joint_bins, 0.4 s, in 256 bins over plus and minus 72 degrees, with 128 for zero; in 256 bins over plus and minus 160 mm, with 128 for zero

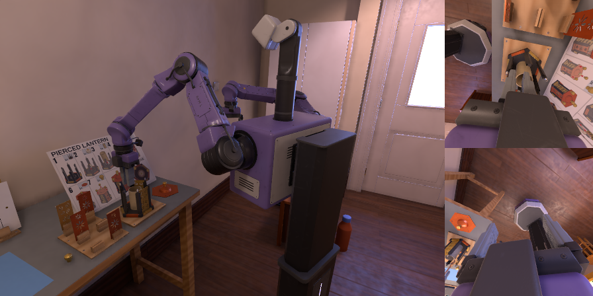R joints 108 44 88 101 64 121 -135, 487 -161 267, 0 0 -100, -48 -88 0, 94. L joints 147 -6 -30 109 43 -56 82, 451 399 166, 0 0 -100, 94 34 0, 16. Torso joints 785. Base. Camera -436 672 607, 72 -61 -33, -64 -77 1

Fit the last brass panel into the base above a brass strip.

128 129 128 129 128 128 128 255 117 149 118 100 124 115 125 42 128 128 128 128
